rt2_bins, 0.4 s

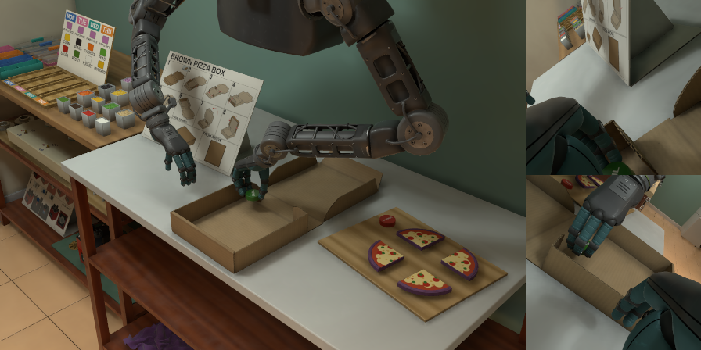R 211 -162 948, 0 1 -100, 2 100 1, 88, tips 15 -5 125, 21 98 125, 4 98 125, -12 99 121. L 101 18 917, -1 0 -100, 3 100 0, 35, tips 16 -21 124, 21 -70 125, 4 -71 126, -12 -65 121. Base. Camera 1133 1084 1793, -62 -62 -49, -71 71 0

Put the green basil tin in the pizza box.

0 128 128 128 128 128 128 20 128 128 128 128 128 128 128 128 128 128 128 128 129 128 102 128 128 128 203 128 128 128 128 128 128 128 128 128 128 128 128 128 128 128
